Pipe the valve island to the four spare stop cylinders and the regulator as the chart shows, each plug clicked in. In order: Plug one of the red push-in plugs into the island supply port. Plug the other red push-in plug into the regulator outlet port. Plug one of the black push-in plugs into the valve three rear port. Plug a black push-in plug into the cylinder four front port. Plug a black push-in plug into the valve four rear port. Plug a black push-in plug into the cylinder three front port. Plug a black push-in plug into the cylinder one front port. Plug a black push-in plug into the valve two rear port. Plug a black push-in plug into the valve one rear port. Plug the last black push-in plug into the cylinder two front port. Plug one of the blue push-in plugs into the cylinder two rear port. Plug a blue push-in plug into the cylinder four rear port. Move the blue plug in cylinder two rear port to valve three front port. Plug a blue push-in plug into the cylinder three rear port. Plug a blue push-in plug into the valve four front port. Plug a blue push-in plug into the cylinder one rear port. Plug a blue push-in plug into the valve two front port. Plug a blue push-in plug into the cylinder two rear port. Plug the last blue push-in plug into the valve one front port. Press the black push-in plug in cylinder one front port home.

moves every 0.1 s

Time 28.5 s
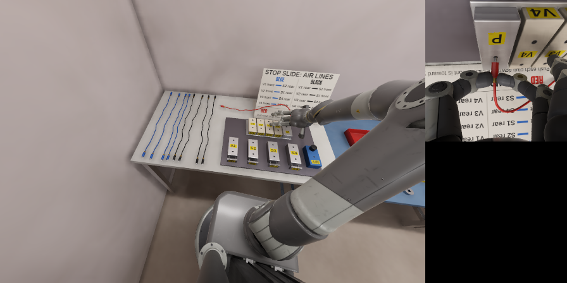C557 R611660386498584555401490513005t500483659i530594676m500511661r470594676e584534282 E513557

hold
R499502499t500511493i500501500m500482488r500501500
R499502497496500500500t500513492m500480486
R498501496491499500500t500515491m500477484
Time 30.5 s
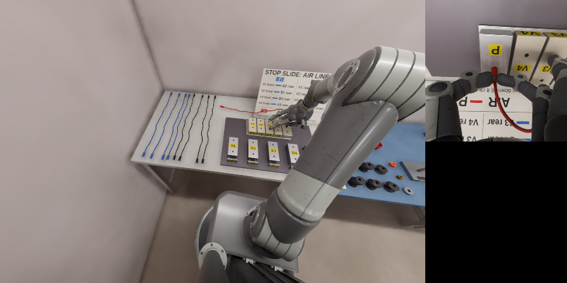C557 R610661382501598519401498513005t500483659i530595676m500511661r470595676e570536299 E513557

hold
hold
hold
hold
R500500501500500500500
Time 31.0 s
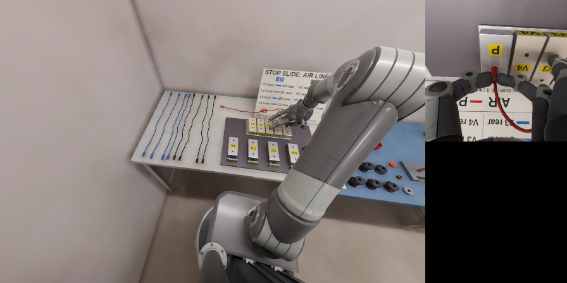C557 R610661382501598519401498513005t500483659i530595676m500511661r470595676e570536299 E513557

hold
R500501501
hold
R500500500
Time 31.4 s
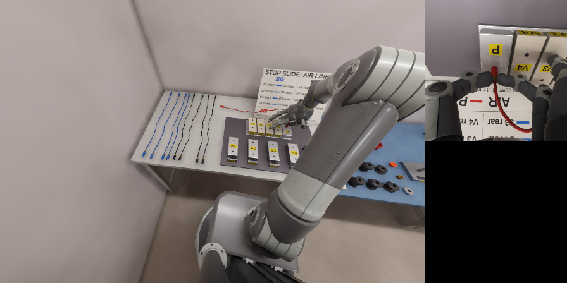C557 R610661382501598519401498513004t500483659i530595676m500511661r470595676e570536299 E513557

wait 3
Rm500472479
Rt500514491i500509495m500480486r500509496
Rt500505496i500522487m500495495r500517491
Rt500499499i500523486m500505499r500521488
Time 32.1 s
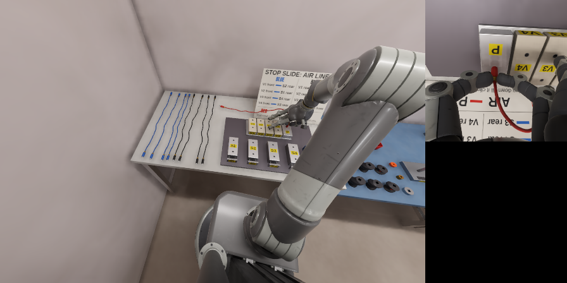C557 R610661382501598519401498513005t500483659i530608669m500511661r470606671e570536298 E513557

Rt500498499m500506499r500522484
Ri500512490m500506500
hold
Rm500501500
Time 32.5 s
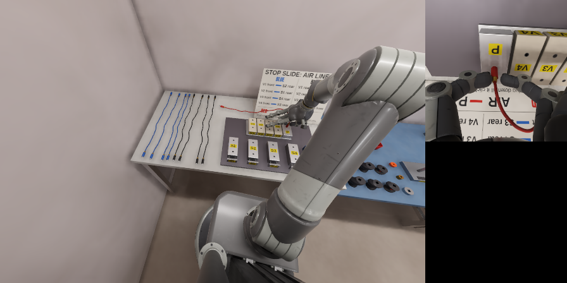C557 R610661382501598519401498513013t500481658i530623658m500517660r470624658e570536298 E513557

R500499500t500495500m500504500
R500495499t500494500m500505500
R499488497499500500500t500495500
R499474494
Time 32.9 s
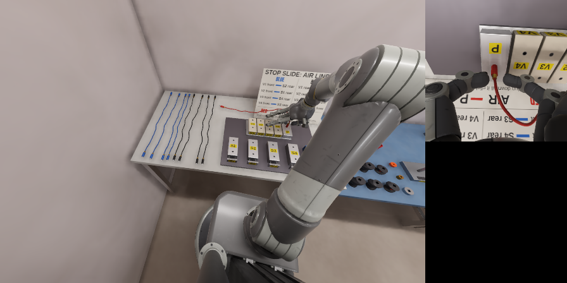C557 R610657381501598518401498513022t500477658i530624657m500522660r470624657e569535297 E513557

R500460493
R500452492
R496453492499502501500
R484463496497508502500
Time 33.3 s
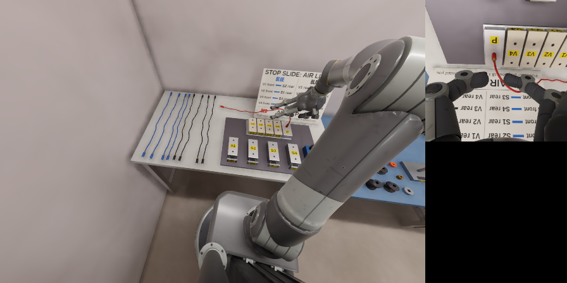C557 R608638377501598518401498516023t500476658i530624657m500522660r470624657e564529288 E513557

R473475501494513503500
R467488505493516503500
R467497506493517503500
R467501507493517504500
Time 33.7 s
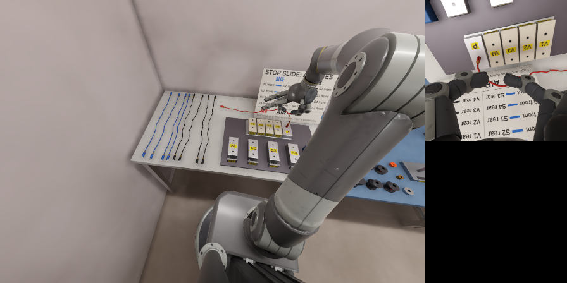C557 R594633379499600508408496539023t500476658i530624657m500522660r470624657e558528288 E513557

R467503508493516505500
R467504511494516505500
R467505512494516505500
R467505515495516506500
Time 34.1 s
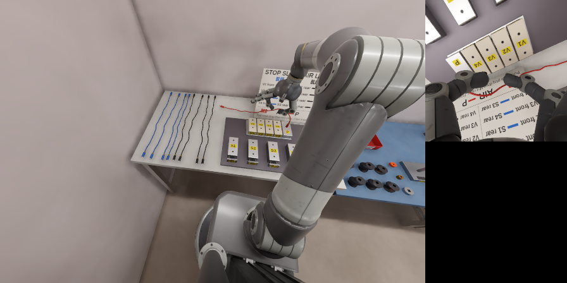C557 R580634383493600500421495561023t500476658i530624657m500522660r470624657e556531294 E513557

R467507517495516507500
R468508520496516507500
R468509522497516508500
R468509524497516508500
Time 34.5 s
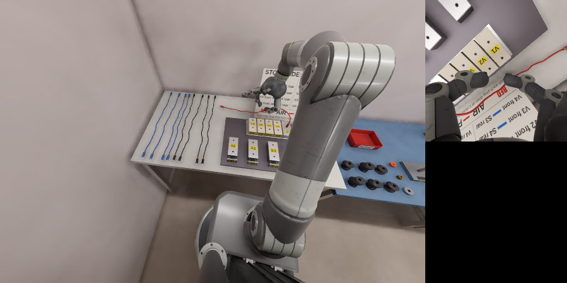C557 R565638392482598497440492580023t500476658i530624657m500522660r470624657e554536303 E513557

R469510527497516508500
R471510527498516509500
R473511526498516509500e496516519
R476510525499516508500
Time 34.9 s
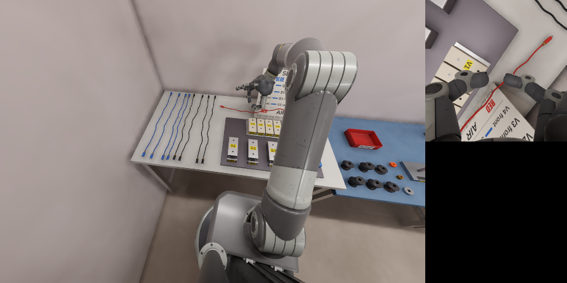C557 R552642404470595498463490592023t500476658i530624657m500522660r470624657e553543313 E513557

R477511525499516508500
R479511523499516508500
R481511523499516508500
R482510523500516508500
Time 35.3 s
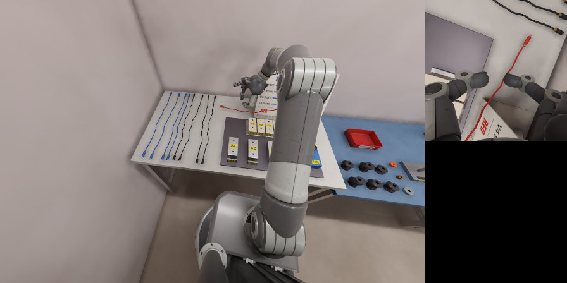C557 R542647415459591503487491599023t500476658i530624657m500522660r470624657e552550320 E513557

R483511522500517507500
R484512522500517507500
R484513522501517508500
R483517522502517508500
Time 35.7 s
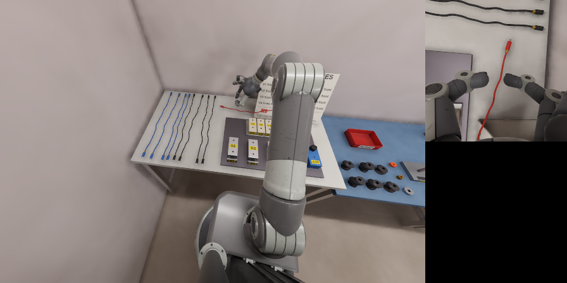C557 R534653424452586514514492599023t500476658i530624657m500522660r470624657e551555324 E513557

R483519521502516507500
R483523519502514506500
R485524516502511505500
R489522510502506503500
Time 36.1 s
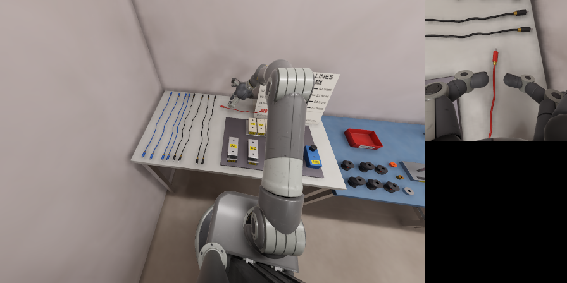C557 R527663432448582524532493594023t500476658i530624657m500522660r470624657e549560328 E513557

R493516505502503501500
R497508501
R500502500
R501500500
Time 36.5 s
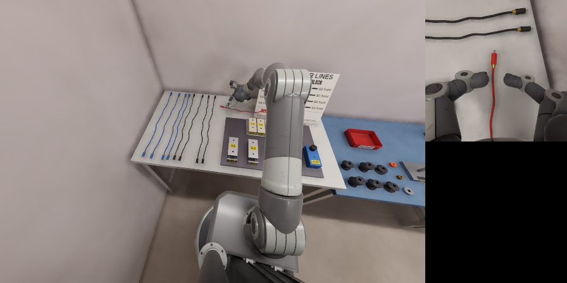C557 R525666433448581526534492594023t500476658i530624657m500522660r470624657e549562330 E513557

hold
R499501500
R495504502
R490510504500501500500
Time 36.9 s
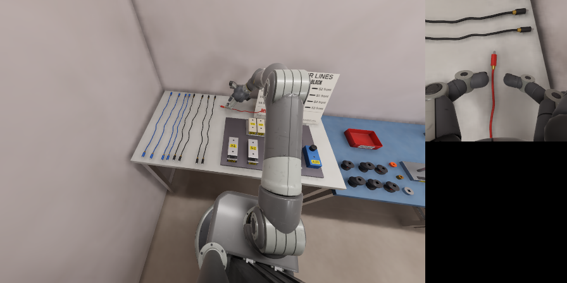C557 R524667434448581526534492594023t500476658i530624657m500522660r470624657e549562330 E513557

R485516506
R485520506500501500500
R490520505
R494517502500501500500
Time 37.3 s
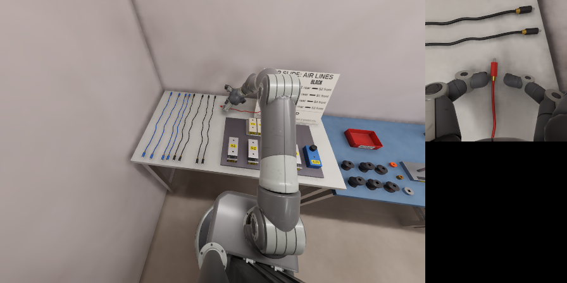C557 R519676436448582526535492593023t500476658i530624657m500522660r470624657e547567333 E513557

R497512501
R499508500
hold
hold
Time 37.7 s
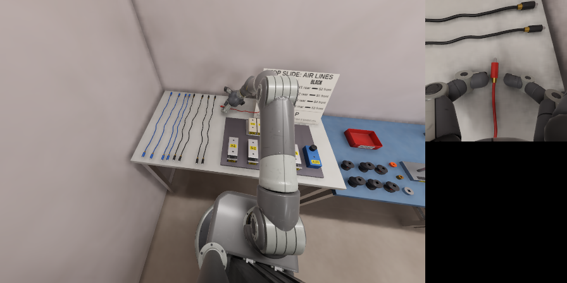C557 R518678436449581527536492593023t500476657i530624657m500522660r470625657e546569334 E513557

hold
Rt500506500m500495500
hold
Rm500495500
Rt500504500m500495500
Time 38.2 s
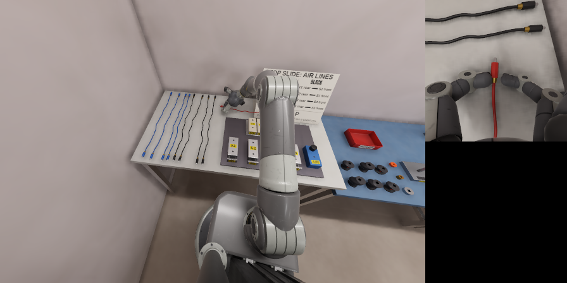C557 R518678436449582527536492593013t500481657i530624657m500517660r470625657e546569334 E513557

Rm500495500
Rt500502500m500495500
Rt500503500m500495500
Rt500504500m500495500
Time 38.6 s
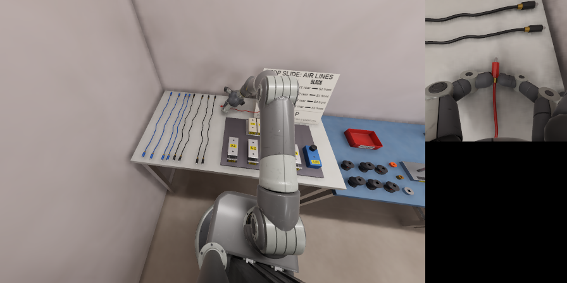C557 R518678436449582527536492593006t500483658i530624657m500512660r470625657e546569334 E513557

Rt500499500m500499500
Rt500506496i500498502m500489493r500496503
Rt500512491i500496504m500479485r500493506
Ri500493505m500480486r500493506
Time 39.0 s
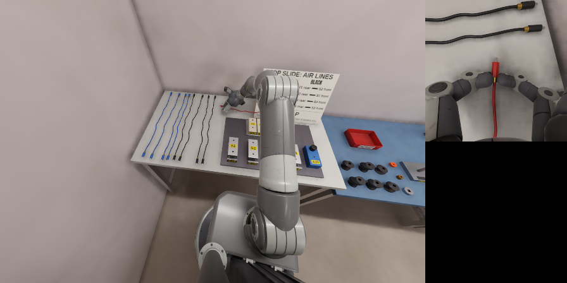C557 R518678436449582527536492593005t500483658i530622659m500512660r470623658e546569334 E513557

R499500499t500514492i500492506m500478486r500492506
R499497499t500514491i500492506m500477485r500492506
R499492500t500515491i500493505
R499487500i500493505m500476484r500492506
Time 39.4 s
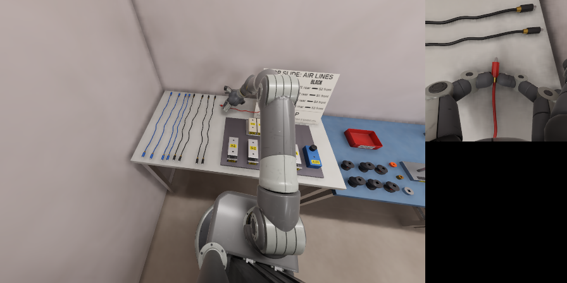C557 R518676436449582527536492593005t500484658i530613666m500512661r470616663e546568334 E513557

R500483500t500516490i500492505r500492505
R501484500t500512492i500492505m500480487r500492505
R501487500t500509494i500492505m500485491r500492505
R500493500t500509495i500492504m500486492r500492505
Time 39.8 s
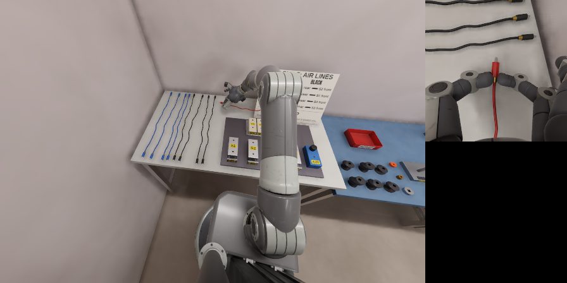C557 R518670436449581527536492593005t500484658i530604671m500512661r470607669e546565332 E513557

Ri500492504r500493504
Ri500493504r500493504
Ri500495503r500493504
R501499499
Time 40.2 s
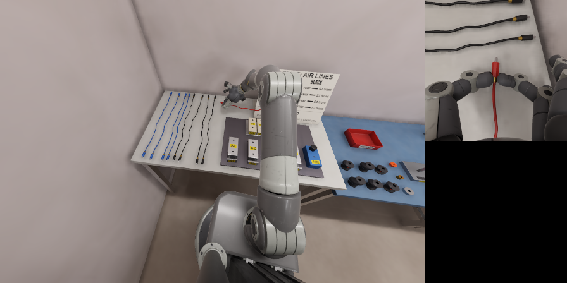C557 R518669436449582527536492593005t500484658i530596676m500512661r470599674e546565332 E513557

R503493497500499501500i500498501r500494503e499496497
R506486492501497502500
R513480482502495503500
R520477473502493505500t500510494m500484490
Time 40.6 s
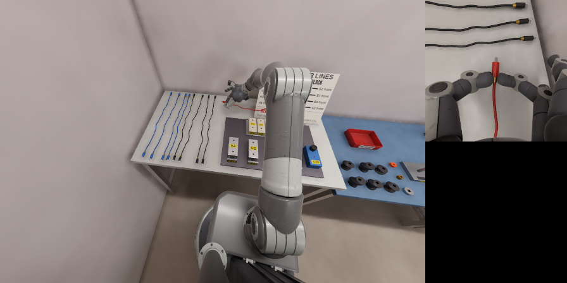C557 R522663430444579526531491595005t500484658i530595676m500512661r470595676e548560329 E513557

R525476467502491507500t500511493m500482489
R527478463502489508500t500513491m500479486
R529480462502489507500t500515490m500477484
R530481462501489506500t500516489m500474482
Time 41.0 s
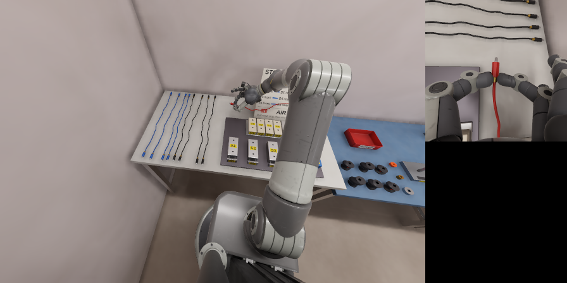C557 R534653415434572520518489598005t500484658i530595676m500512661r470594676e560552320 E513557

R532483463500489503500t500518488m500472480
R534485465500489499500
R536486466499489495500
R537487467499490493500
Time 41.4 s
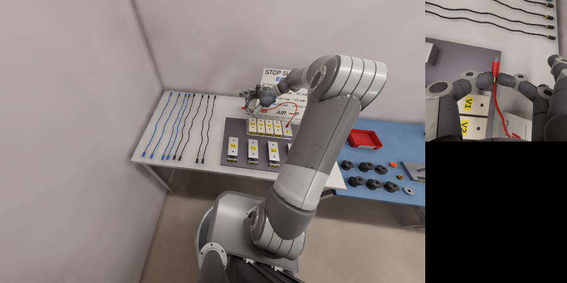C557 R549647399434574511503488599005t500484659i530595676m500512661r470594676e567546312 E513557

R538489468500490491500
R539490468500490488500
R541490469501490486500
R540492471502491485500
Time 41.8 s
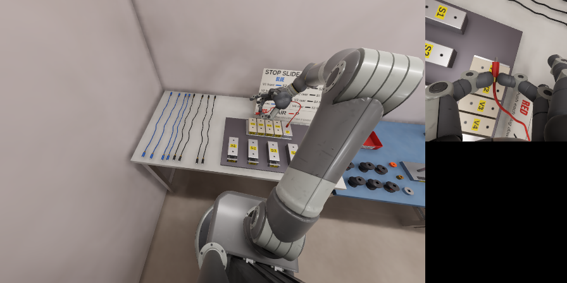C557 R567643386447585505487486598005t500484659i530595676m500512661r470594676e568539303 E513557

R540493472502492484500
R539494473502492483500
R539494473503492483500
R538495473504493483500
